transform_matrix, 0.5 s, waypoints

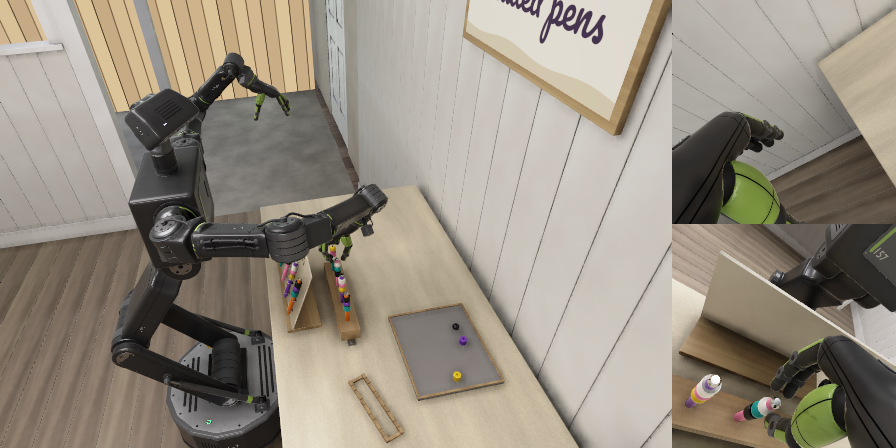R 458 -191 157, 0 1 -100, -98 20 0, 21, tips 15 29 124, 24 65 126, 7 65 126, -10 41 64, -22 39 59. L 339 432 347, 0 0 -100, -99 -10 0, 96, tips 15 12 123, 21 -106 124, 4 -106 125, -13 -107 122, -28 -104 102. Base. Camera 311 -1145 1035, 12 78 -62, 98 -19 -5
right matrix: -0.201 -0.980 0.000 0.458 -0.979 0.201 0.011 -0.191 -0.010 0.002 -1.000 0.157; gripper: 0.021; thumb: 0.015 0.029 0.124; index: 0.024 0.065 0.126; middle: 0.007 0.065 0.126; ring: -0.010 0.041 0.064; little: -0.022 0.039 0.059
left matrix: 0.101 -0.995 0.001 0.339 -0.995 -0.101 0.000 0.432 0.000 -0.001 -1.000 0.347; gripper: 0.096; thumb: 0.015 0.012 0.123; index: 0.021 -0.106 0.124; middle: 0.004 -0.106 0.125; ring: -0.013 -0.107 0.122; little: -0.028 -0.104 0.102
base: 0.000 0.000 0.000

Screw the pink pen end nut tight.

right matrix: 0.771 -0.637 0.004 0.458 -0.637 -0.771 -0.005 -0.191 0.007 0.002 -1.000 0.157; thumb: 0.015 0.028 0.124; middle: 0.007 0.066 0.126; ring: -0.010 0.040 0.066; little: -0.021 0.039 0.060
left matrix: 0.101 -0.995 0.002 0.339 -0.995 -0.101 0.000 0.433 0.000 -0.002 -1.000 0.347
